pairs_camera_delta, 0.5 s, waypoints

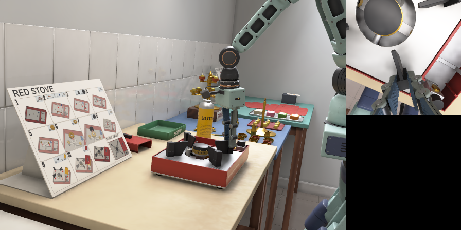R 193 86 1258, 5 97 25, -39 -21 90, 18. Base. Camera 1236, 8 -98 -19

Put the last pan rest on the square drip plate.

grip=+49 | base forward=+0 left=+0 turn_left=+0.0
